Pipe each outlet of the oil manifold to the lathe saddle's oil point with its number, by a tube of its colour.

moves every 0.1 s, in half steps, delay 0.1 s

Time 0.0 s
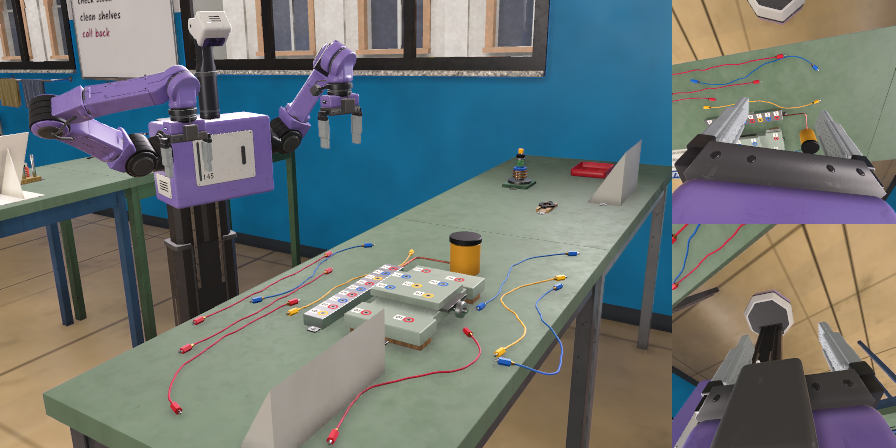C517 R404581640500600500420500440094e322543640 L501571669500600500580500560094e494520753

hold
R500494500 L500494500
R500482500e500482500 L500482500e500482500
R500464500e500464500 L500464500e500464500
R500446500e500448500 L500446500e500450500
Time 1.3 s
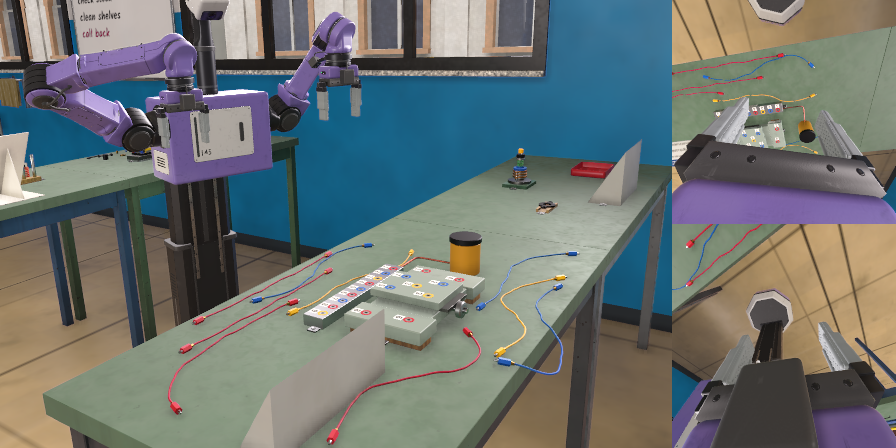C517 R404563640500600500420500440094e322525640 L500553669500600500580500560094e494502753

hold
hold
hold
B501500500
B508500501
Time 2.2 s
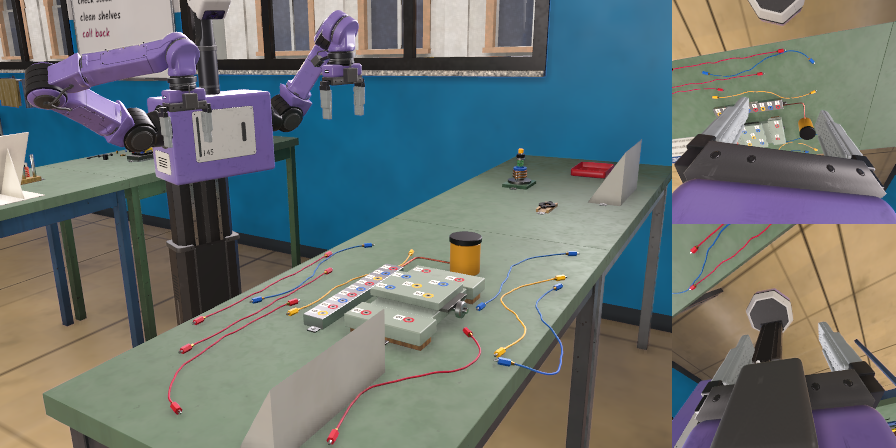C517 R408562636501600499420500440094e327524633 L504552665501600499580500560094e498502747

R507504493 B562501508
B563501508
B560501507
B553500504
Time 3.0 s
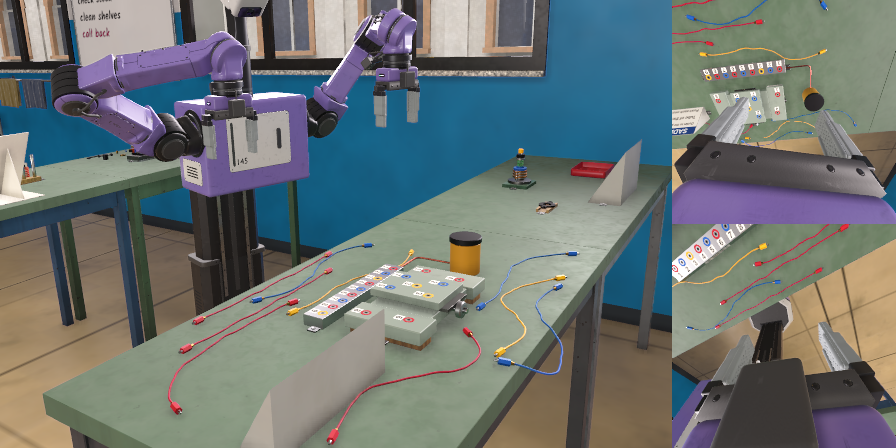C517 R441563599500600500423500437094e358524597 L536554632500600500577500563094e525502717

B515500494
B530500488
B544499482
B555499478
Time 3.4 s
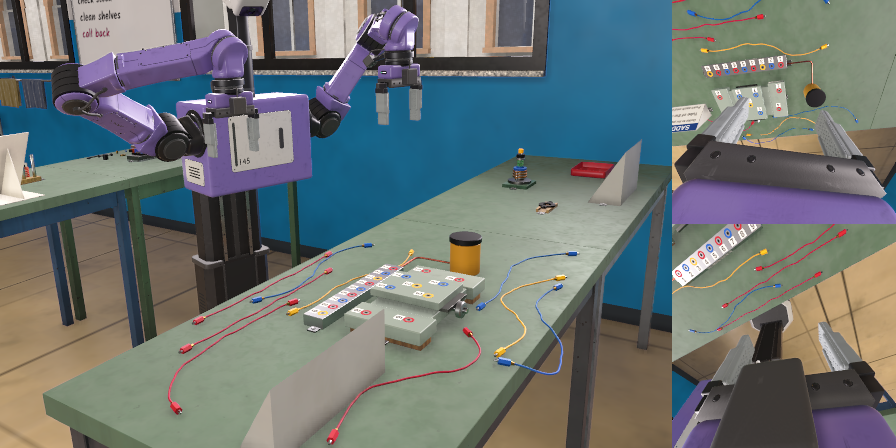C517 R441562597501600499422500438094e361524592 L537552629501600499578500562094e530502710

B561499477
L502502494 B562499478
B558499477
B550499480
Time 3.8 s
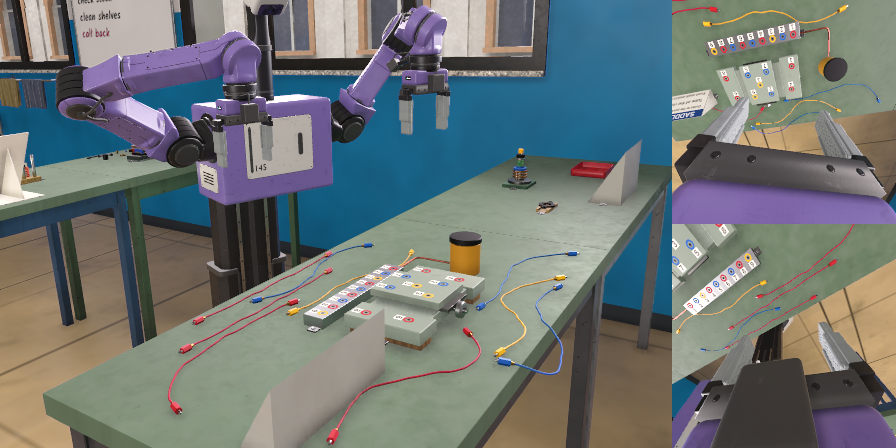C517 R452563574500600500418500443094e368524577 L549554599500600500582500557094e544502684

B538499485
B524500491
B510500497
hold
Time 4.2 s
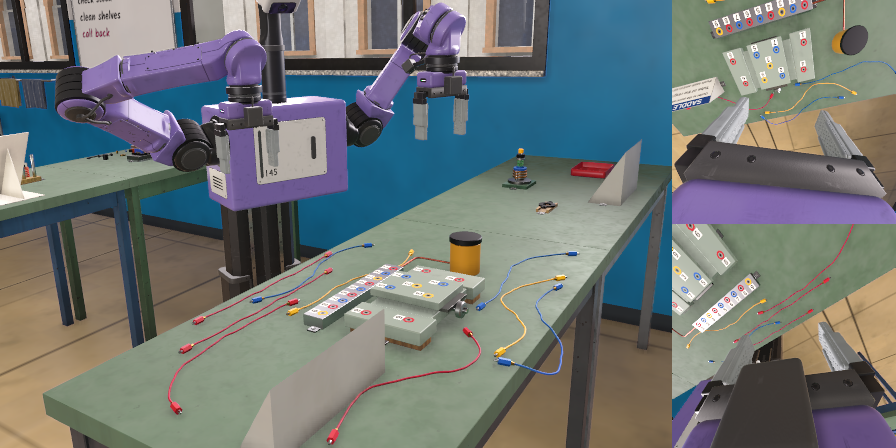C517 R456563559500600500415500447094e373524567 L554554580500600501585500553094e554502665

hold
hold
L501502498
hold
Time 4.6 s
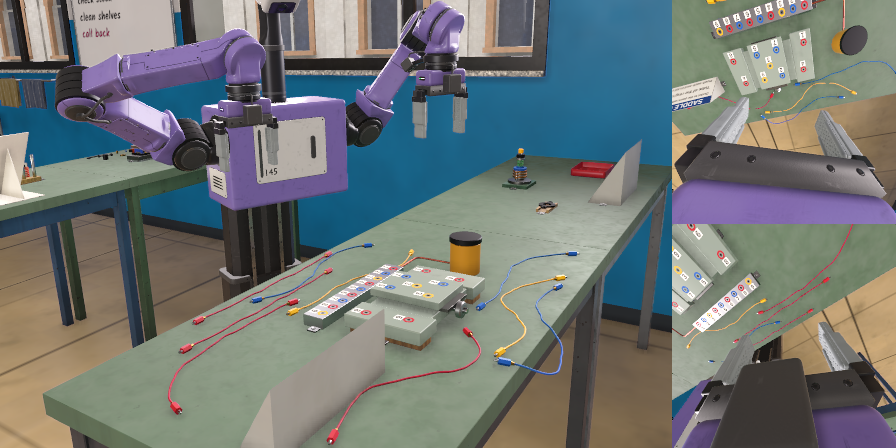C517 R455562561500600500415500447094e373524567 L553552582500600500585500553094e554502665

hold
hold
hold
hold
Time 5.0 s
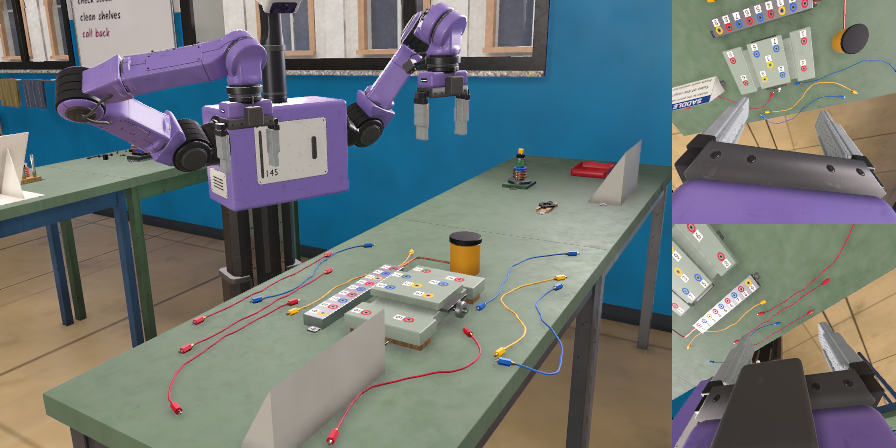C517 R455563560500600500415500447094e373524567 L554553581500600500585500553094e554502665

hold
R501502498 L501504498
R502510501503492502500 L501512510503504502500
R504520505507484504500 L500524526507508504500
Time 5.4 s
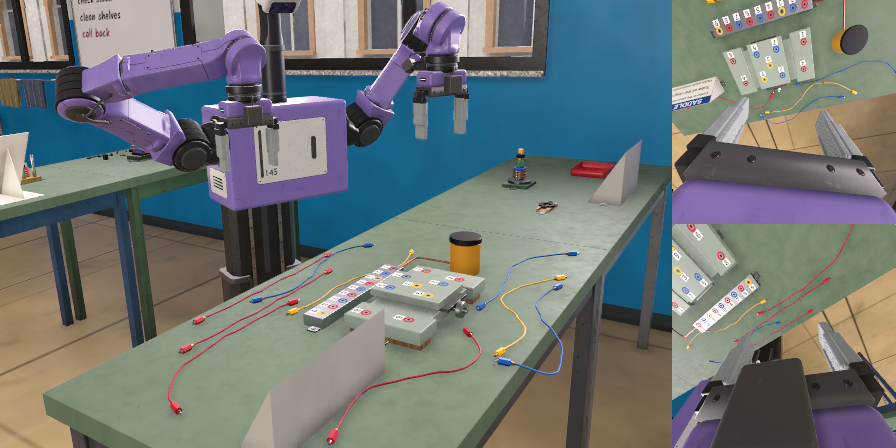C517 R455563560500600500415500447094e373524567 L554553581500600500585500553094e554502665

R505532510510474507500 L499536542510512507500
R508540513511468509500 L499548552514516507500
R508548513514462512500 L499556559516518508500
R511552512513460513500 L497560563516520508500
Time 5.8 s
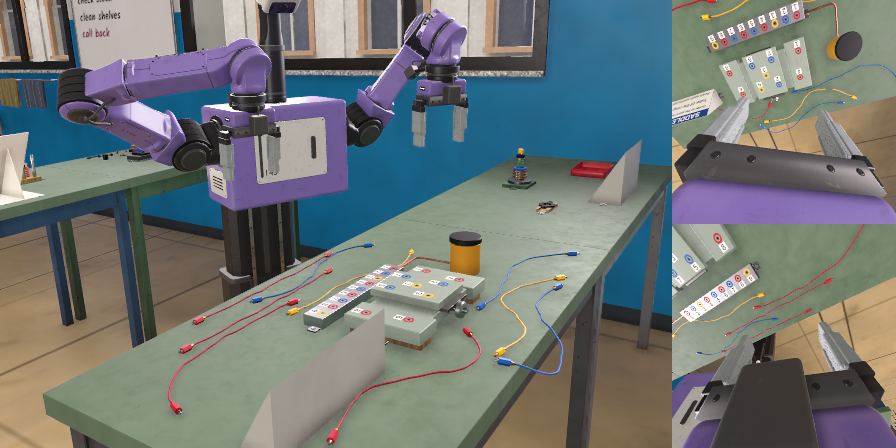C517 R456568562496600505424500436094e375525565 L553559587497600506588500547094e557503668

R511556512513460513500 L497564567516520508500e535522527
R510558514510460514500 L497566570517520506500e533524526
R512560515510460514500 L498570573518520505500e531524525
R512562515509460515500 L497570574518518505500e528524523
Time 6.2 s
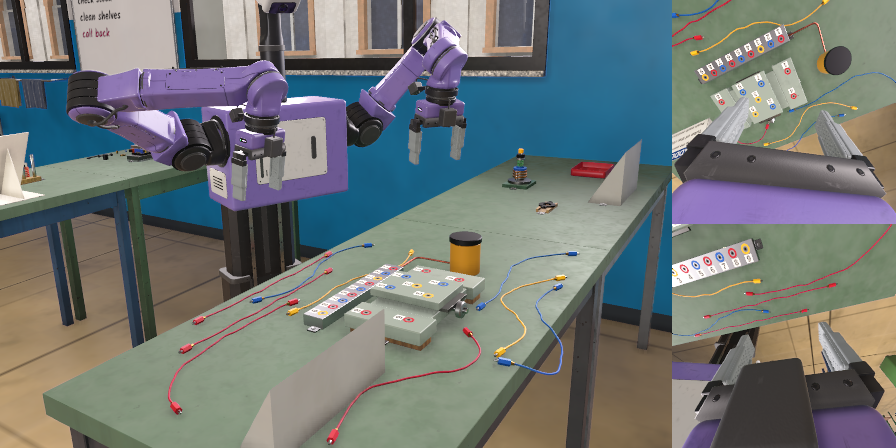C517 R458578564485598510442500418094e382526560 L553571599493598516593500536094e563506674

R512562515508462517500 L496572576520518506500
R512564515508462517500e557518471 L497574577520518506500
R513564516506460516500e561522473 L497574577518520505500
R513564516506460516500e562524474 L497574577518520505500
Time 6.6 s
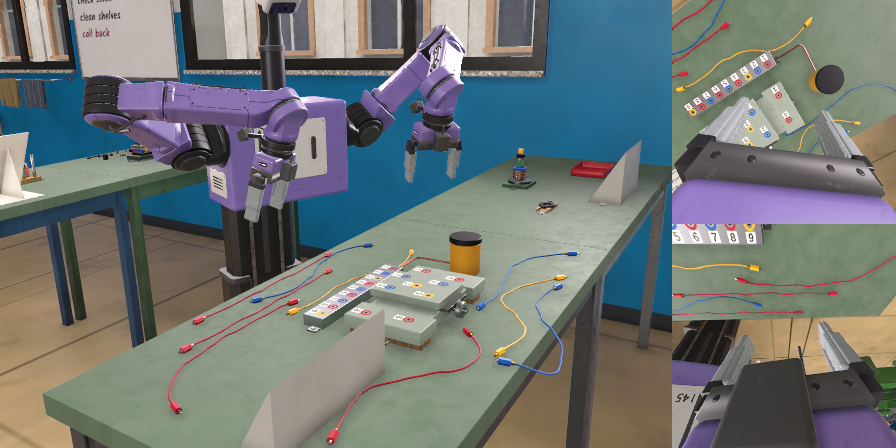C517 R460590567472595510464500407094e392528555 L552584613493596529597500524094e568511678

R512564518503460517500e566522479 L497574577518520502500
R511564517502460518500e570522481 L496574579518520502500
R511564517502460518500e572526485 L496574579519520500500
R513564516501460517500e573528488 L497574577521518501500
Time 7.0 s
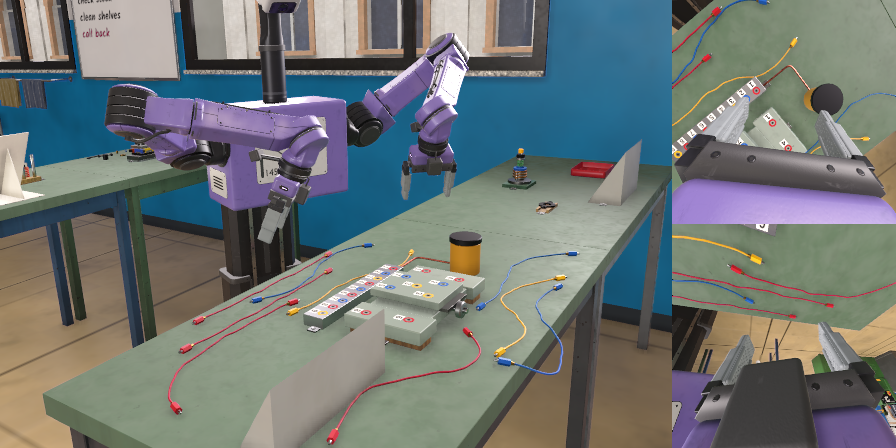C517 R462601570460591504489500401094e404533551 L551598627495592540599500512094e573516681

R513564516499462516500e575532492 L497574577519518500500
R513564516498460518460e575532494 L496574576519518500460
R513564516496460517460e578538498 L496572576517520499460
R513562516496460517460e577538503 L496570576519520500460
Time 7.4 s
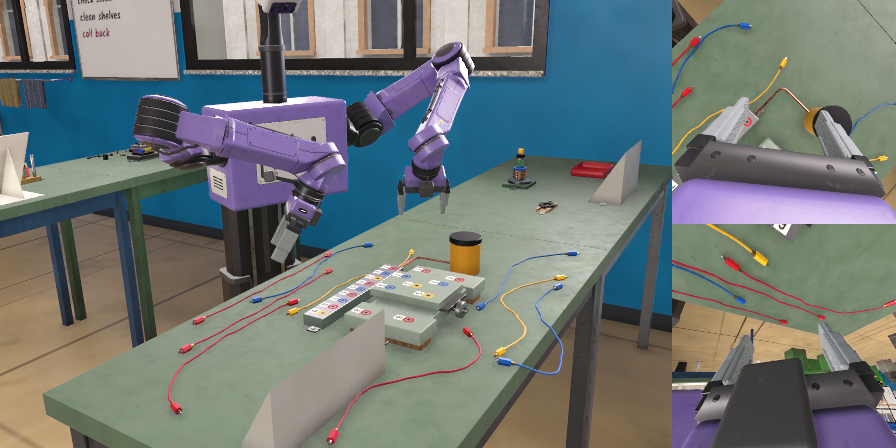C517 R465613572449586493514500401088e418538550 L551612641500586551600500500094e576522681

R512562515495460516500e574538508 L494568575517520499484
R512560515494460517500e572538511 L494568575518520498500
R512558515492460516500e571540515 L495564573519520496500
R512554515492460516500e569538519 L495560571519518496500
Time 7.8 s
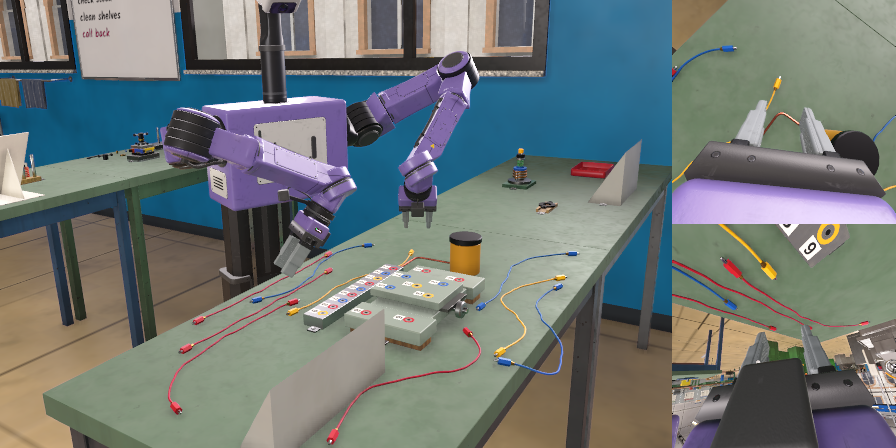C517 R467625575444579476539500408048e432545551 L550625655508580560599500487048e579528678

R512552515490460515500e565538521 L495554566517518497500
R510548514491462513500 L493548562515518495500
R510540511491468511500 L492538557514516497500
R506532509493476507500 L490528551511512498500
